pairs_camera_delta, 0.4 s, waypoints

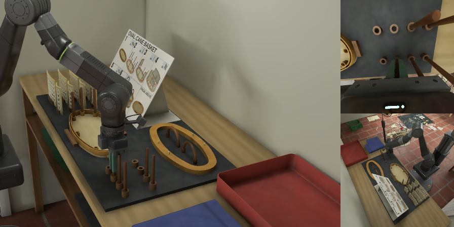R -172 163 1393, -4 90 44, 46 40 -79, 9. Base. Camera 824, 4 -90 -44

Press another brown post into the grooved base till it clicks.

position x=-17 y=-46 z=+9 rotation rx=+0.0 ry=+0.0 rz=-0.1 grip=-9 | base forward=+0 left=+0 turn_left=+0.0
